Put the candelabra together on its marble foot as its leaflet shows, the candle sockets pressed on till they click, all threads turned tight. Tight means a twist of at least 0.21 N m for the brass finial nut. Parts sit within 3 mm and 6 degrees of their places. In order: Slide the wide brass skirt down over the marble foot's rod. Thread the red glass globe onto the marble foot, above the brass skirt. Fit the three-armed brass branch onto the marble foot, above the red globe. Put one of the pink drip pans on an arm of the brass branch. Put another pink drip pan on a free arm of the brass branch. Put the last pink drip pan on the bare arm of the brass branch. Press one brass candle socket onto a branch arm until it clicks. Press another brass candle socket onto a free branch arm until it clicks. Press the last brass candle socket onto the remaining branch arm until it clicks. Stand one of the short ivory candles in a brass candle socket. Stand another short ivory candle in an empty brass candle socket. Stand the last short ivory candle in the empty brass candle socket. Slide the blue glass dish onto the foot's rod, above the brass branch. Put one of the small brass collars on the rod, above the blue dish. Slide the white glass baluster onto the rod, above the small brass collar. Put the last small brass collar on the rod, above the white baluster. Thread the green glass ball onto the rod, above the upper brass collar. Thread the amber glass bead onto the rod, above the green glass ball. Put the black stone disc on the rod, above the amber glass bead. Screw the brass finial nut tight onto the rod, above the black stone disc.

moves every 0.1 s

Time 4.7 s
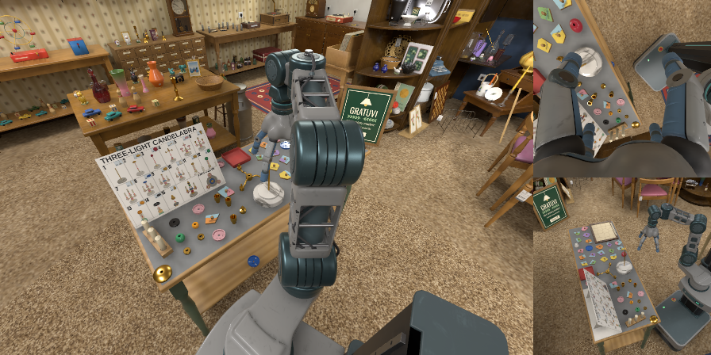C543 R513604390500600500449500414160t500407658i593500658m500593658r407500658e524547321 E441542

hold
R500497500
R500491500e500491500
R500485500e501483500
R500482500e501481501
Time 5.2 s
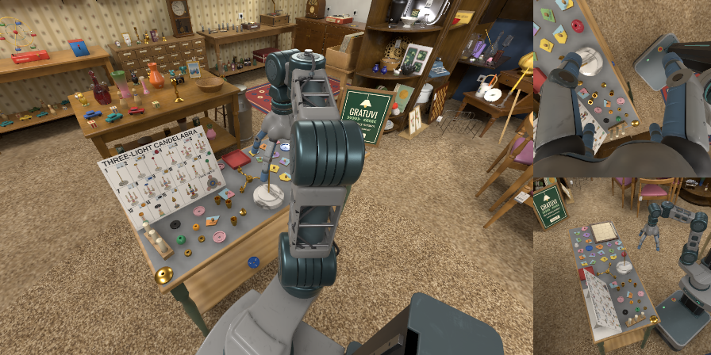C543 R513604390500600500449500414160t500407658i593500658m500593658r407500658e524547321 E441543

R500488500e500488500
R500495500e500495500
hold
hold
hold
Rt500516506i492500504m500492504r508500504
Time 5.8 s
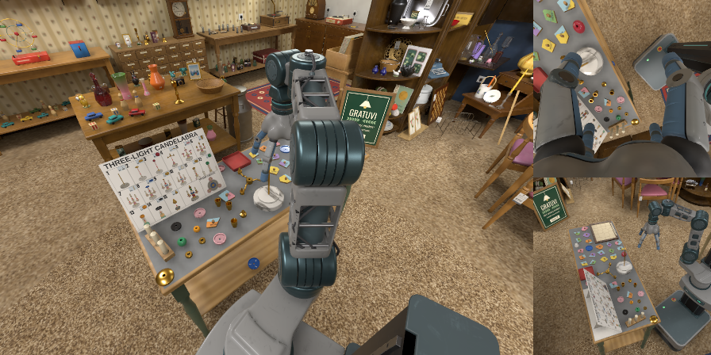C543 R513604390500600500449500414160t500407658i593500658m500593658r407500658e524547321 E441542

Rt500551511i477500509m500477509r523500509
Rt500583504i453500511m500453511r547500511
Rt500599481i442500507m500442507r558500507
Rt500573474i458500503m500458503r542500503
Rt500538480
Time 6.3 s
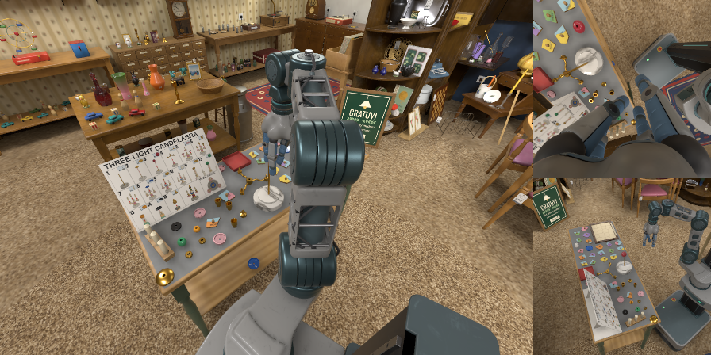C543 R513604390500600500449500414004t500515652i538500669m500538669r462500669e524547321 E441542

Ri492500499m500492499r508500499
Rt500499500i493500497m500485496r507500497
Rt500494503i491500489m500486489r509500489
Rt500487507i491500472m500486471r509500472
Rt500484507i495500460m500491460r505500460
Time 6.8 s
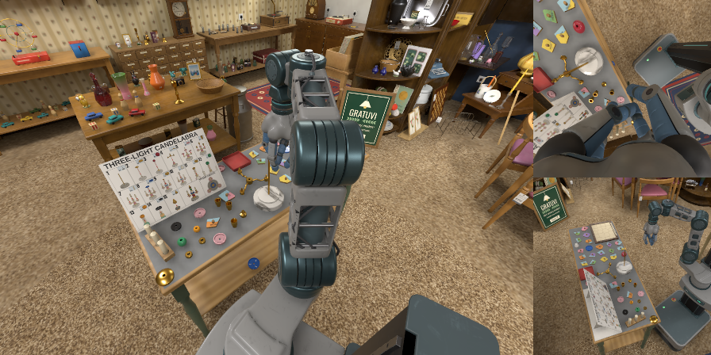C543 R513604390500600500449500414000t500518650i521500659m500527661r479500659e524547321 E441542

Rt500486506i496500467m500491465r504500467
Ri501500480m500494475r499500480
Rt500493503i502500492m500503493r498500492
Rm500502496
Rt500491501m500500497r506500502
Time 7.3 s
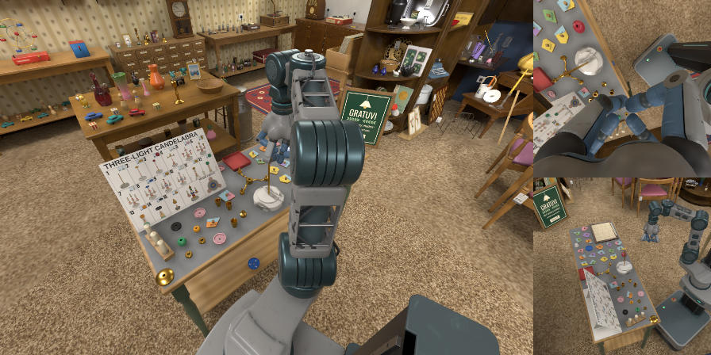C543 R513604390500600500449500414003t500501657i520500625m500522627r480500625e524547321 E441542

Rt500490501i501500499r506500502
Rt500490500r494500507
Rt500490499r488500508
Rt500490499r488500508
Rt500490498r492500506
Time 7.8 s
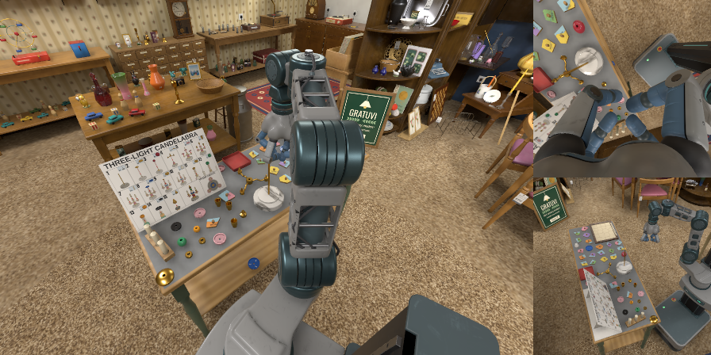C543 R513604390500600500449500414016t500486657i521500624m500521624r475500634e524547321 E441542

Rt500486500r495500505
Rt500483501r496500505
Rt500481502r496500505
Rt500479502r496500505
Rt500479501r496500504
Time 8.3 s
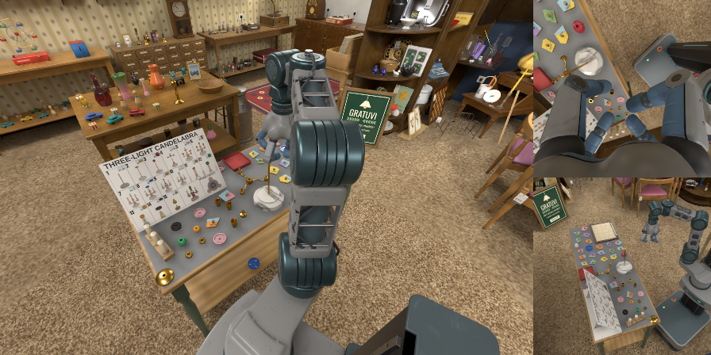C543 R513604390500600500449500414042t500460658i521500624m500521624r468500642e524547321 E441542

Rt500482500r495500504
Rt500489499r495500504
Rr495500504
R495502501r495500504
R482507503499501501500r495500504
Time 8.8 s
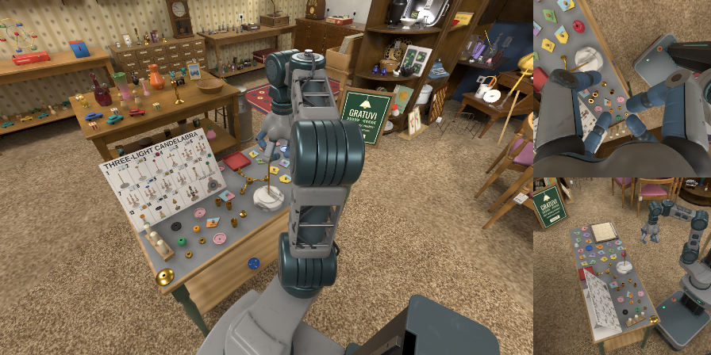C543 R513604390500600500449500414060t500442657i521500624m500521624r461500648e524547321 E441542

R464515505498503502500r495500503
R443524506498505503500r495500503
R425532502497506503500r495500503e480503519
R411540493496508501500r495500503e473504522
R402548481497509499500r495500503e464504521
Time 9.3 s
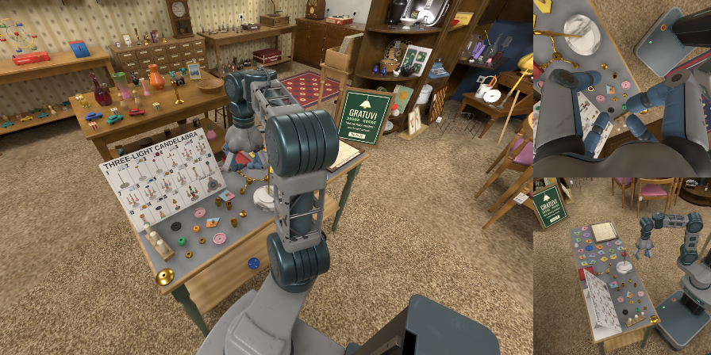C543 R481618390496600495441493420060t500442657i521500624m500521624r453500653e514548330 E441543

R398554467499510496500r495500503e455505517
R403558453501510494500r495500503e447506511
R413560441505509492500r495500502e442508502
R427560434510507492500r494500502
R444556431515505493500
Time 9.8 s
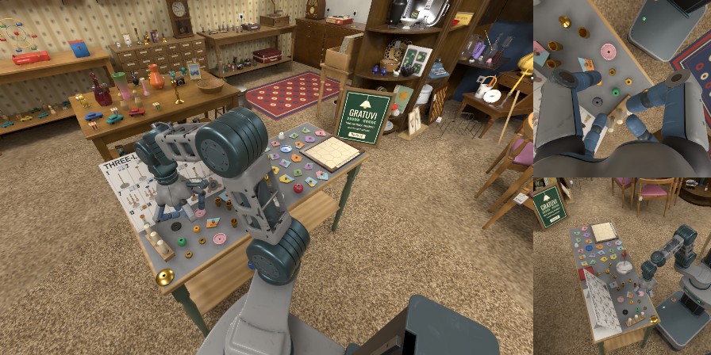C543 R434649364508600499428505431060t500442657i521500624m500521624r445500656e486553334 E441542

R458550435519503496500
R470542443521500499500
R479533452521498502500e465512462
R485524461519496505500e474511463
R489516470516496507500
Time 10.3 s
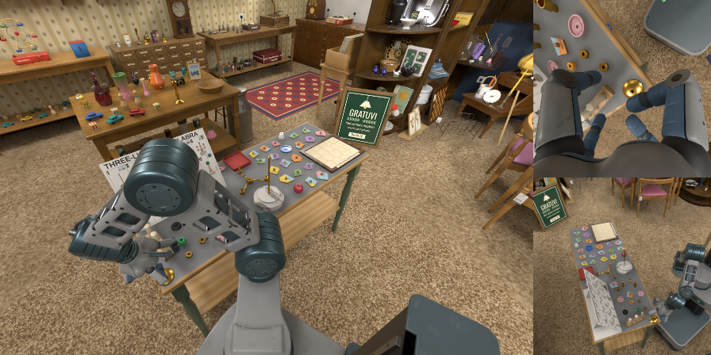C543 R419669337509594533428529437060t500442657i521500624m500521624r443500657e463558317 E441542

R491510478512496506500
R494506486508496504500
R497502493
R499501498501499501500
hold
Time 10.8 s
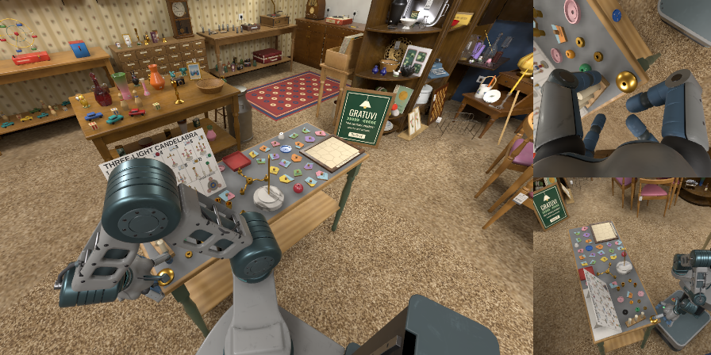C543 R416672331501589546429532438060t500442657i521500624m500521624r443500657e459560308 E441542

hold
hold
R500509499
R500521499
R499533498
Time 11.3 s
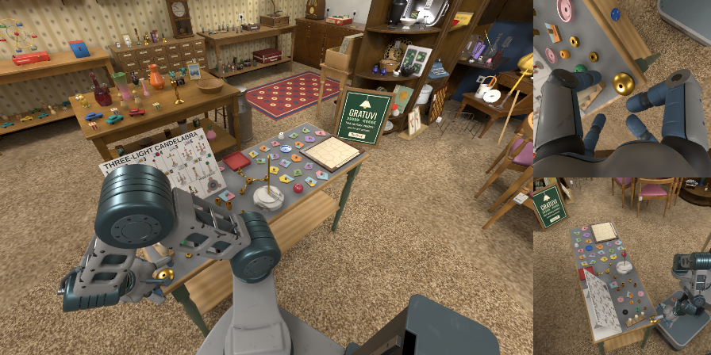C543 R416678331501589546429533438060t500442657i521500624m500521624r443500657e456562307 E441542

R499540498
R499539499
R499534499499500501500
R500525500
R501517500e494512498
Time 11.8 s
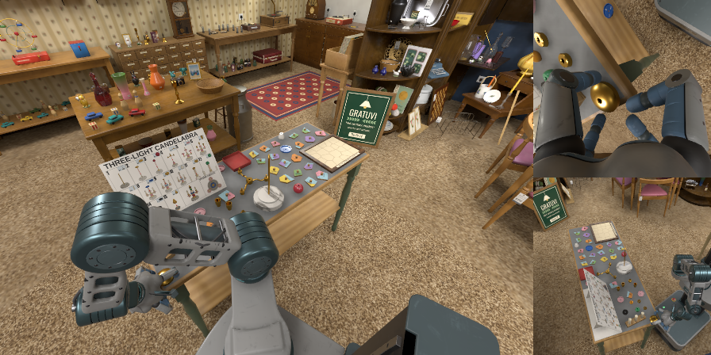C543 R415696330501589545428532438060t500442657i521500624m500521624r443500657e445573303 E441543

R500509500e500508500
Re502503501
hold
hold
Rt500503500r508500500
Rt500515500
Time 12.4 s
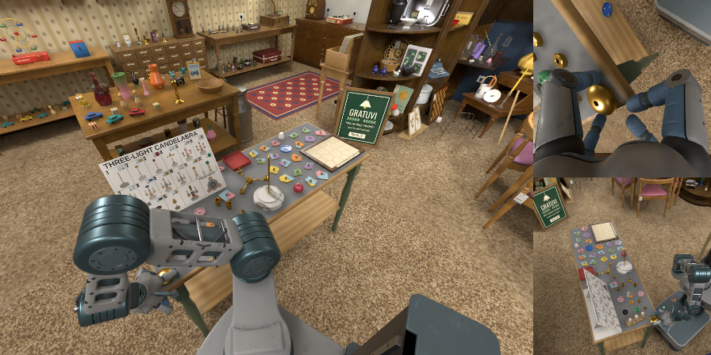C543 R415696330501589545428532438059t500443657i521500624m500521624r445500657e445574303 E441542

Rt500523499
Rt500522498r510500500
Rr512500500
Rr515500499
R498503498r517500498
Rr517500497
hold
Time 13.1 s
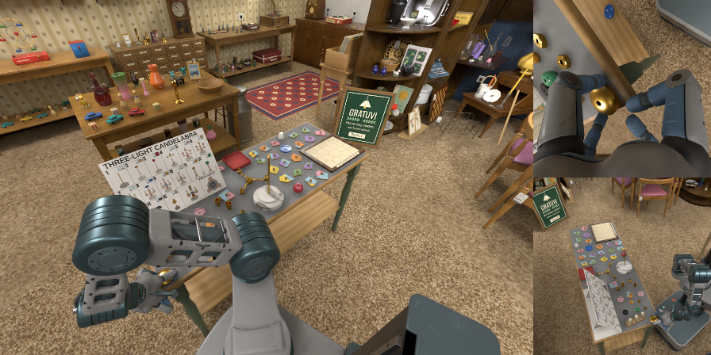C543 R415696331502589546429533439051t500451658i521500624m500521624r448500659e444574303 E441542

Rr517500497
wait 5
R498502498
R498497498
R499491499
R500483501
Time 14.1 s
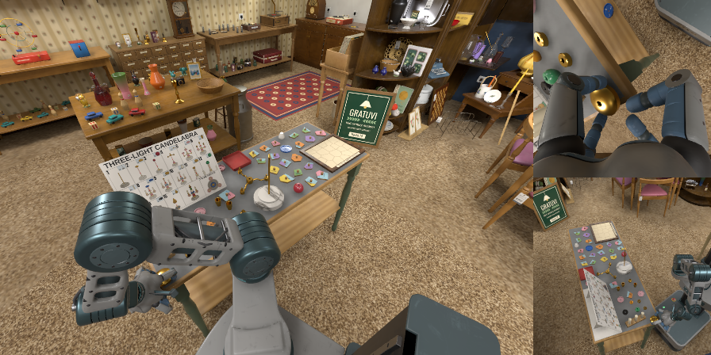C543 R415693330501589545428532438048t500454658i521500624m500521624r446500659e446573304 E441542

R500477500
R500479499
R500484500
R500492500
R500497500
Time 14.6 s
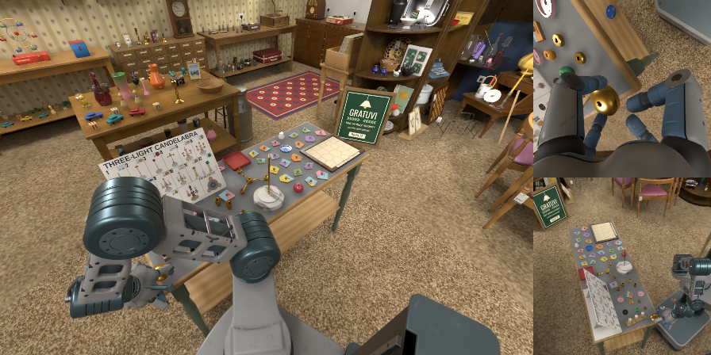C543 R415685330500589545428531438048t500454658i521500624m500521624r446500659e451566305 E441542

hold
hold
R501491502
R503482504501501500500
R510474510501502500500
R516470516500502500500
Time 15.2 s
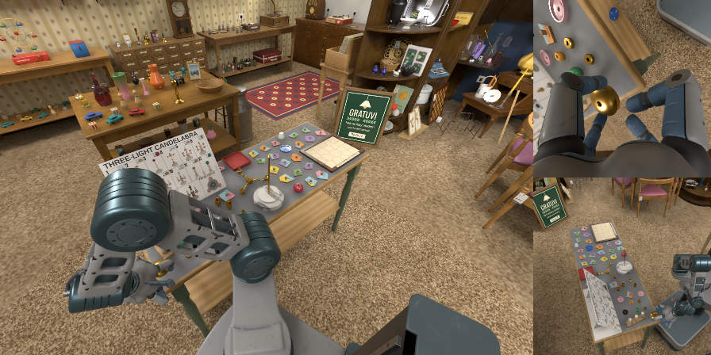C543 R417679332501589546428532439048t500454658i521500624m500521624r446500659e456562308 E441542

R523468524500502500500
R529469531500503500500
R533471535500503499500
R535474536500503499500
R536476537501504500500
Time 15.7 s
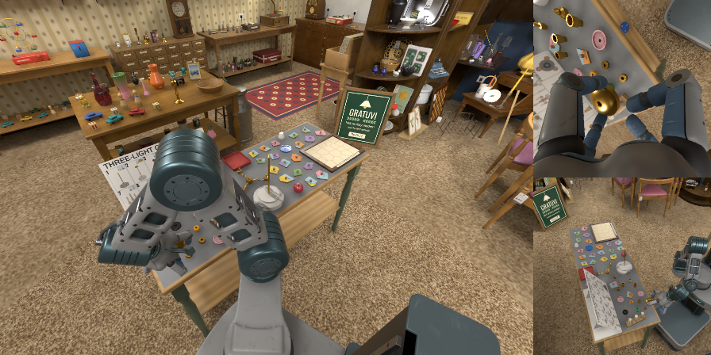C543 R432663348503589545425531442048t500454658i521500624m500521624r446500659e477552318 E441542

R536477537501504500500
R536478537501503499500
R536479537500503499500
R536478538500503500500
R536478538501503500500
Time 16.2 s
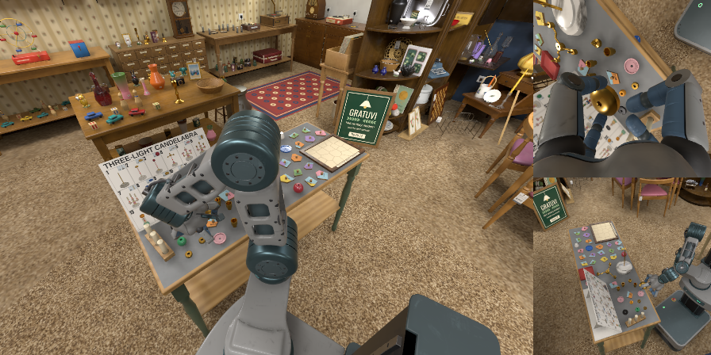C543 R451651368505590544422531446048t500454658i521500624m500521624r446500659e499548323 E441542

R536478537501504499500
R535478537501504499500
R536478537501503500500
R536478538501503500500
R536478537501503500500
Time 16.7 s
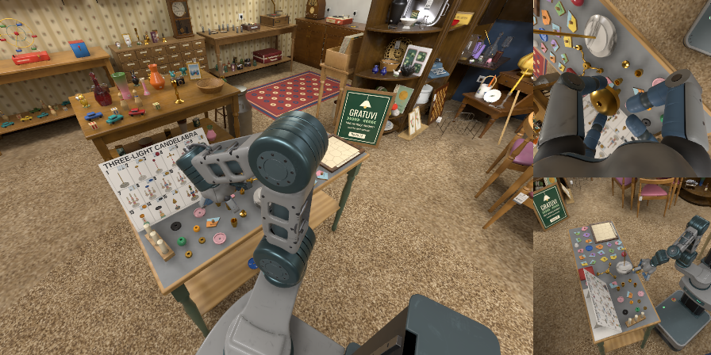C543 R470639389508589544419532451048t500454658i521500624m500521624r446500659e512547321 E441542

R535479537500503500500
R536478537501503500500
R536478538501503500500e507500506
R536478537501503500500
R536479536501503500500
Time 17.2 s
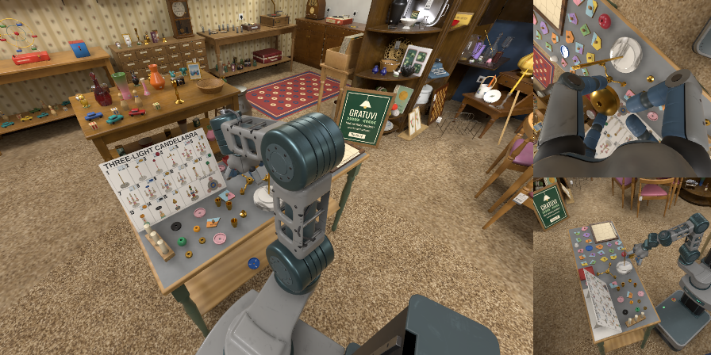C543 R490628409510589543417531455048t500454658i521500624m500521624r446500659e517548323 E441542

R532481534501503500500
R527483530501503500500
R521487522
R514491514
R506495507501501499500
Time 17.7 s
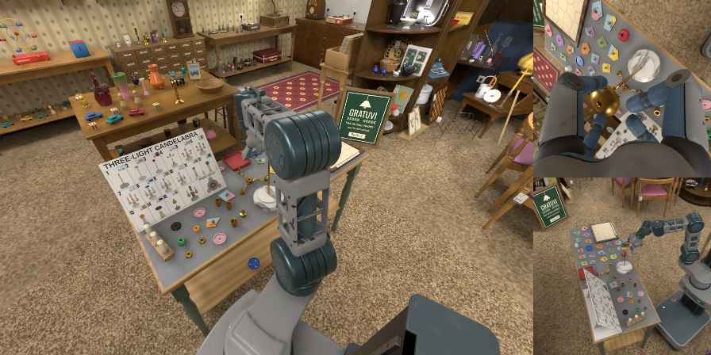C543 R503620423511589543415531458048t500454658i521500624m500521624r446500659e517549328 E441542

hold
hold
hold
R500508499
R500517499
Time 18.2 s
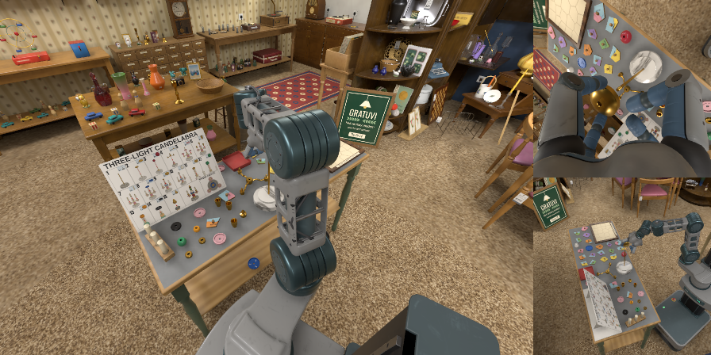C543 R503621423513589544415532459048t500454658i521500624m500521624r446500659e517549329 E441542

R500522499
R500521499
R499518499
R500515500
R500517500
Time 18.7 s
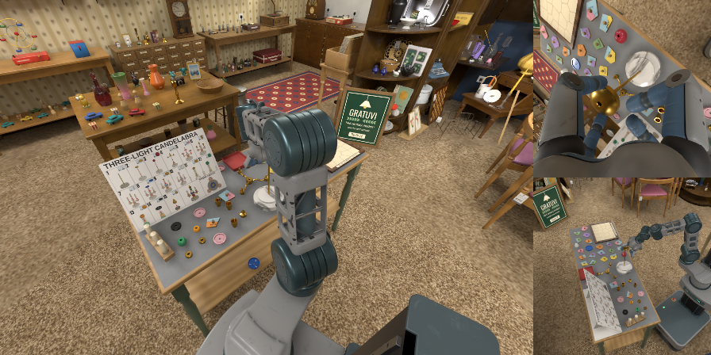C543 R503632423513589544415532459048t500454658i521500624m500521624r446500659e516549331 E441542

R500522500
R500527500
R500529500
R499530500
R499530499
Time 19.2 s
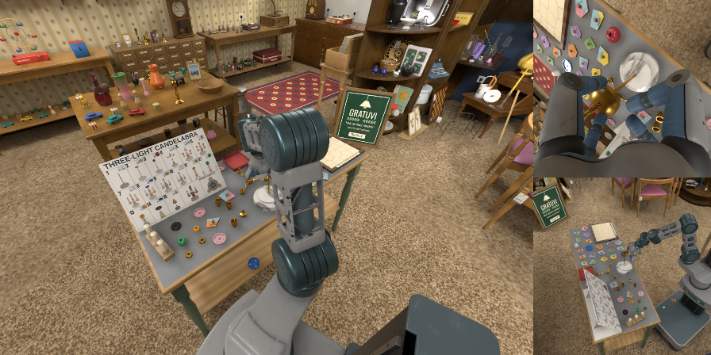C543 R503646423513589543415532459048t500454658i521500624m500521624r446500659e514551336 E441542

R500531500
R500531500e498510514
R499531499
R499530499
R499531500
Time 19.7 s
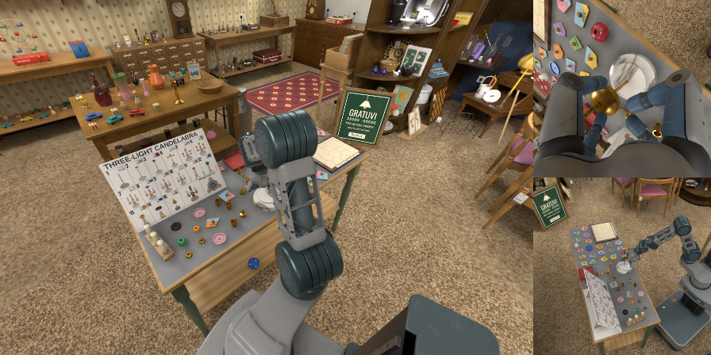C543 R503663423513589544415532459048t500454658i521500624m500521624r446500659e511556344 E441542

R500530500
R500530500
R499530500
R499530500
R500528500
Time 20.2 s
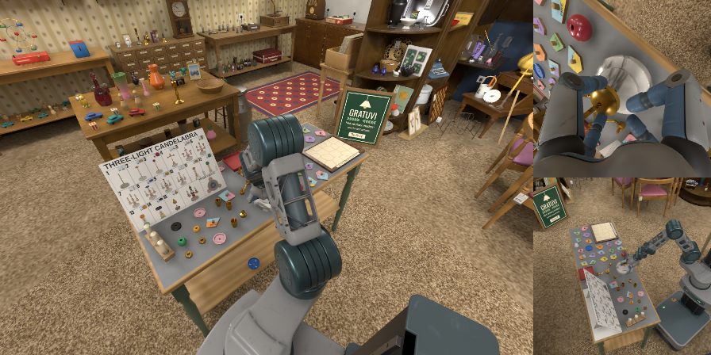C543 R503679423513589543415532459048t500454658i521500624m500521624r446500659e507564354 E441542

R499522500
R499515500
R499507499
hold
hold
